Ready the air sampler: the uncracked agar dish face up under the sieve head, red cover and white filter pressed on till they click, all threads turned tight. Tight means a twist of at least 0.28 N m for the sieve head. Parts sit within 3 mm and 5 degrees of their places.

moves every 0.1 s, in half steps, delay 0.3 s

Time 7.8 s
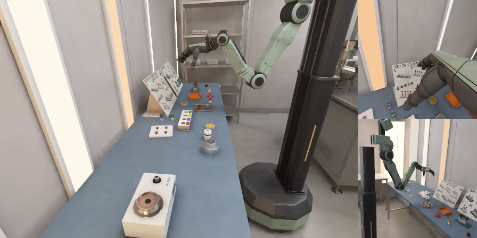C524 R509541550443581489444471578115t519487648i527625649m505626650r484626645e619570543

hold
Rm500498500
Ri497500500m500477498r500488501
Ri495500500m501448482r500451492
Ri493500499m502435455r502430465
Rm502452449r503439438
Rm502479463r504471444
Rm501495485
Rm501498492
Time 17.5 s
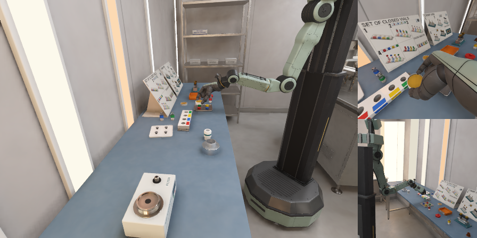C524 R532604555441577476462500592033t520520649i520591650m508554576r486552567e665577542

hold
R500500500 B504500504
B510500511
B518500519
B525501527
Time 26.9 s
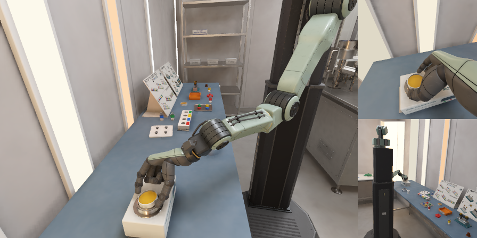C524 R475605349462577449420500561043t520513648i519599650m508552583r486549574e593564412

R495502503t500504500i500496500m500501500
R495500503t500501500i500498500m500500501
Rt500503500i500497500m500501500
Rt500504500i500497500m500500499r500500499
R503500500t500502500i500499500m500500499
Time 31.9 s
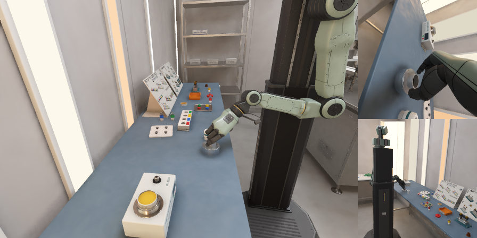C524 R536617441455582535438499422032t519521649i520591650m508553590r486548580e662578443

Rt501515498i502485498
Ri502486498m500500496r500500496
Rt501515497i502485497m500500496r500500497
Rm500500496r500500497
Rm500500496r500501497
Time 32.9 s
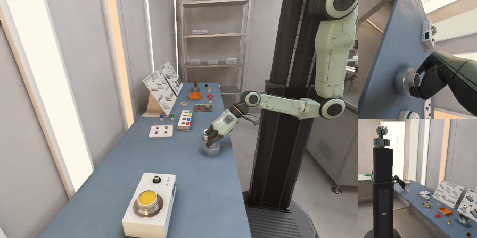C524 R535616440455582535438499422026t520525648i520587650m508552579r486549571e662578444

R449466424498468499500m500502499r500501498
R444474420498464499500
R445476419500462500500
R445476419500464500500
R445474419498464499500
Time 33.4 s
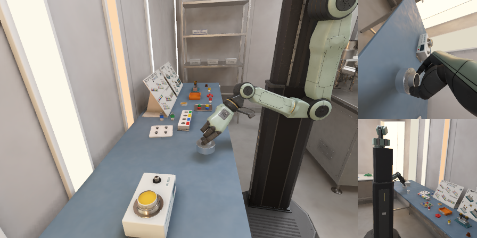C524 R524606423448582524459501409027t520525648i520587650m508554576r486551568e645580445

R445474419498462499500
R442476419497462500500
R442476419497464500500
R442476419498464499500
R442474419500464500500
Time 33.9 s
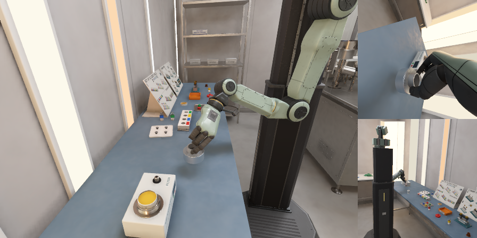C524 R509599400443582505493501400027t520525648i520587650m508554576r486551568e619578441

R442474419499464502500
R444474420497464500500
R444474420497464500500
R446476424498466499500
R451478431500468500500
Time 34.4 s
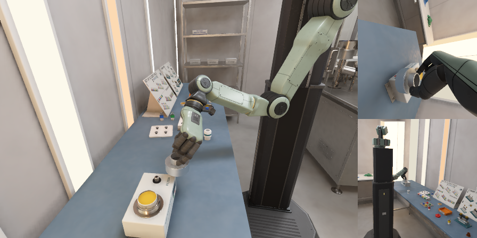C524 R493593376445582485527501404027t520525648i520587650m508554576r486551568e592568432

R454480439499472502500
R460484444497476500500
R467490455498480499500
R471498463500482500500
R475504467499484502500
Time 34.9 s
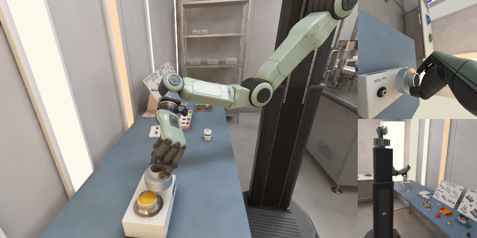C524 R481587356452582470553500416027t520525648i520587650m508554576r486551568e569549422

R485516477499490502500
R495526491
R500518500
hold
hold
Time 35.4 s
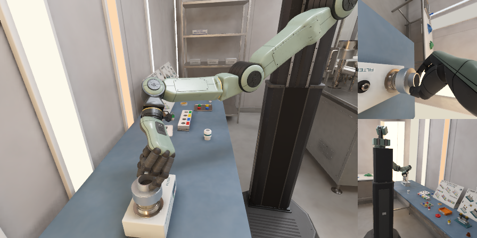C524 R475591348456582464563500422027t520525648i520587650m508554576r486551568e559536417

R502500501
hold
hold
R500508500
R500518500
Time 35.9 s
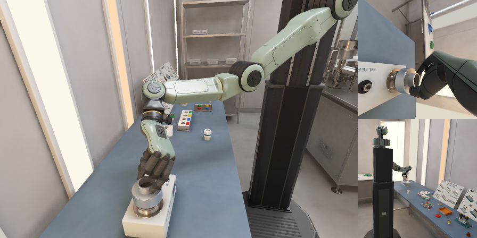C524 R475592348455582464563500422027t520525648i520587650m508554576r486551568e559536417

R502522501
R502522501
R500520500
R500516500
R501510498500508500500
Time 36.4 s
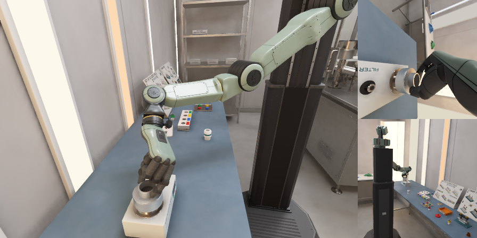C524 R475597348456582464563500422027t520525648i520587650m508554576r486551568e559535417

R504504495500520500500t503516497r500501500
R507502495501530498500
R507502495501540498500
R505502494501544498500
R506500492501550496500
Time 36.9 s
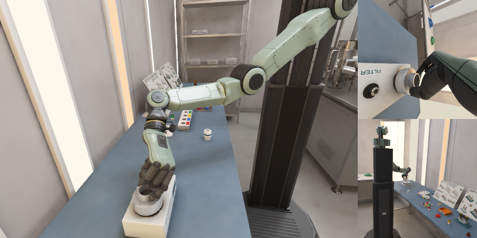C524 R475599348451582471552500414027t519524648i520586649m508554576r486552568e564542418

R504500493502556491500
R502500491502556488500
R501500493501556486500
R501500493498556483500
R499498494495556481500
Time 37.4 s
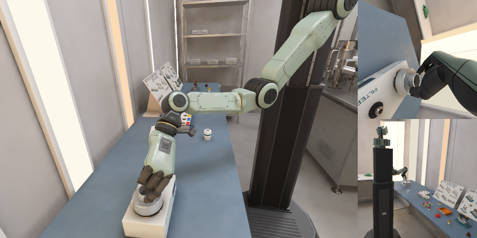C524 R475599347449586497506500400027t519524648i520586649m508554576r486552568e576553415

R498498496493556476500
R495498496490556474500
R496498499486558473500
R494498501480562474500
R495500503476564475500
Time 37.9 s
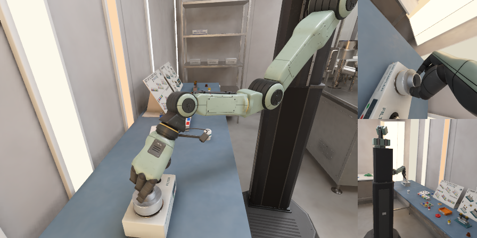C524 R474599347472595514455500411027t518524648i520587649m508554576r486552568e575550409

R496500505471566476500
R496500507467566478500
R498500509466564482500t505516498i501486498
R501502508466564488500
R504502508467562493500
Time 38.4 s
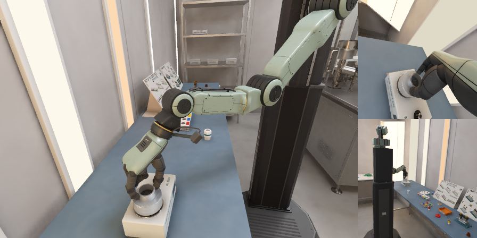C524 R474599347501600497412499452027t518525648i520587649m508554576r486552568e573548409

R504502508467560496500
R505504507470558499500
R506504505473556504500t502514497i502484497
R507504504476554507500
R509504502482552506500
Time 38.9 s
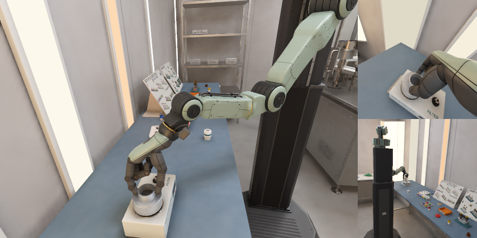C524 R474599348497594466400500509026t521526649i519588650m508554576r486552568e581556412

R509504502485552506500
R508504499486552507500
R508502499489552507500
R510502498492556506500t500514497
R508504496496558505500
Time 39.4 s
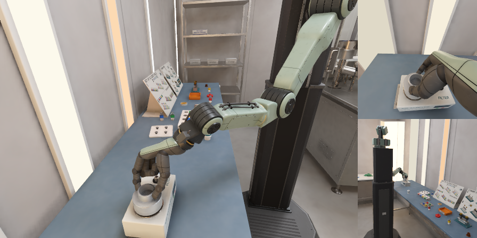C524 R475599348470585457417500556026t521525649i519588650m508554576r486552568e589560409

R507502495499552502500
R505502497500544500500
R505502497501540498500
R505502497501534498500t500508499i501493499
R503502497501526498500t500501500i500501500
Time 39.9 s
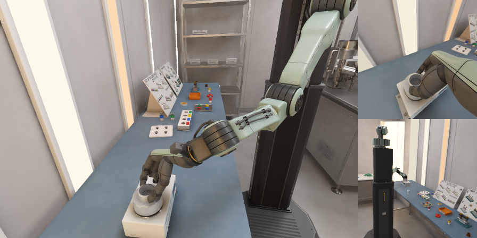C524 R475599348449582473454500589027t521525649i519588650m508554576r486552568e585550395

R503500500500516497500t500499500
R503500503500502497500i500501500
R500500503500492500500t500499500
R499498502500484500500t500499500i500501500
R499498502500476500500t500495500i500505500m500500501r500500501
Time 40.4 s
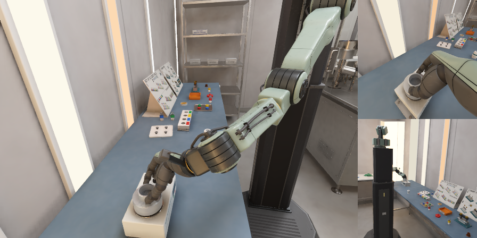C524 R476599348445582484472500596030t521523649i520590650m508554576r486552568e580539387

R497500503500466500500t499495500m500499506r500498505
R496500505500460500500m500498509r500497508
R498498506500456500500t499499500i500501500m500498509r500497508
R496498505503450497500t499500500m500500507r500499506
R495496503504446495500r500500504
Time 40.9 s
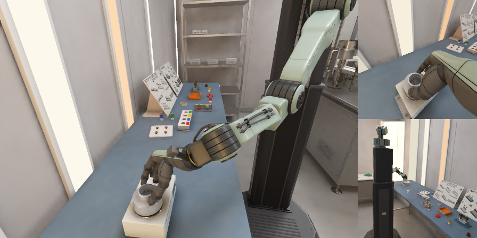C524 R475599348452583471448500585036t521518649i520594650m508553581r486550572e586552398

R493496502505446494500m500500503r500500503
R493498502509448492500
R494498501514448493500m500500501
R494498498516446493500
R494496498519446492500
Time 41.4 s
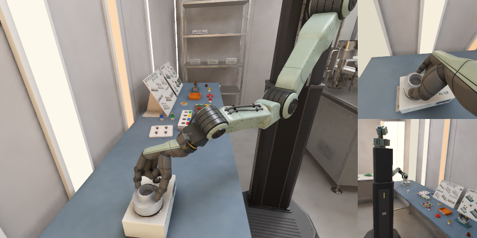C524 R475599348475587457413500550036t520518649i520594650m508552589r486549579e588560409

R494496498524446493500
R494498495528444497500
R495498493530444501500
R499498492532442503500
R502498491535438508500
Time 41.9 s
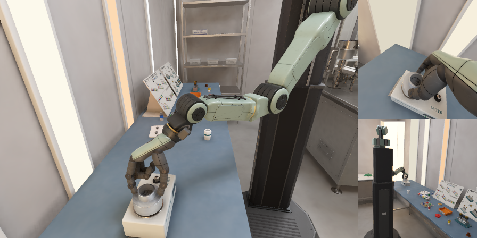C524 R474599348500596470400500500036t520518649i520594650m508552589r486549580e580554411

R504498493535436514500
R505498494534436518500
R505500494532434521500
R507502495528436526500
R508502496524438527500
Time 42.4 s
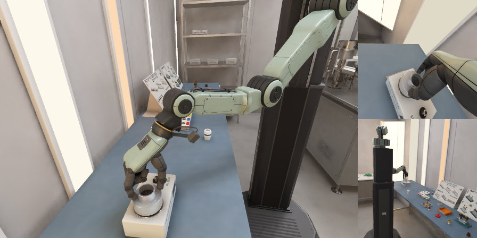C524 R475599347497600504418500443036t520518649i520594650m508552589r486549580e574547408

R510502500520440526500
R509502502514442524500
R506502502509444523500
R503502505507444524500
R504502508503444521500
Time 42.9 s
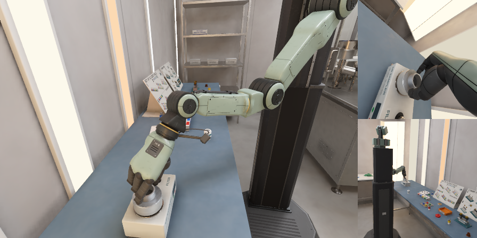C524 R475599347465593513464500407036t520518649i520594650m508552589r486549580e577552410

R505504507500444516500
R502502507499444514500
R499500507498444512500
R498502509498448506500
R496500507499454502500
